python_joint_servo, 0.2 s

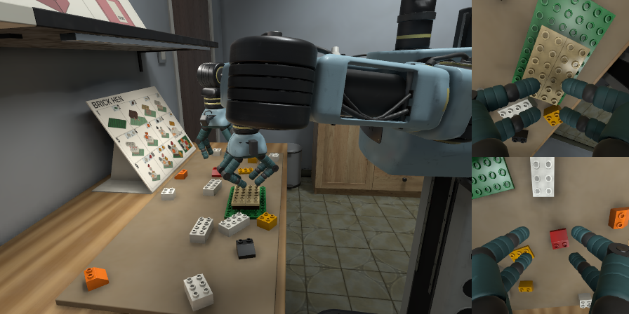R joints 100 29 -97 89 -81 87 -115, 502 -98 895, 0 0 -100, 99 -11 0, 47, tips 18 -31 131, 19 32 131, -19 31 131, -19 -32 131. L joints 101 34 -100 116 -84 82 -69, 388 73 870, 0 0 -100, -87 -50 0, 20, tips 19 18 109, 19 -18 109, -19 -18 109, -19 18 109. Torso joints 599. Base. Camera 285 691 1157, 19 -93 -32, -98 -19 -4
right.servo_j([1.738, 0.511, -1.698, 1.557, -1.422, 1.524, -2.000])
right.gripper.move(0.047)
right.move_thumb(0.018, -0.031, 0.131)
right.move_index(0.019, 0.032, 0.131)
right.move_middle(-0.019, 0.031, 0.131)
right.move_ring(-0.019, -0.032, 0.131)
left.servo_j([1.765, 0.596, -1.751, 2.029, -1.460, 1.433, -1.209])
left.gripper.move(0.020)
left.move_thumb(0.019, 0.018, 0.109)
left.move_index(0.019, -0.018, 0.109)
left.move_middle(-0.019, -0.018, 0.109)
left.move_ring(-0.019, 0.018, 0.109)
torso.move(0.599)
base.move(0.000, 0.000, 0.000)

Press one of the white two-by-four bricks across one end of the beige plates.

right.servo_j([1.734, 0.468, -1.696, 1.533, -1.421, 1.522, -1.981])
right.gripper.move(0.046)
right.move_thumb(0.018, -0.032, 0.131)
right.move_index(0.019, 0.031, 0.131)
right.move_ring(-0.019, -0.031, 0.132)
left.servo_j([1.806, 0.639, -1.782, 2.017, -1.433, 1.423, -0.759])
left.move_ring(-0.019, 0.017, 0.109)
torso.move(0.598)
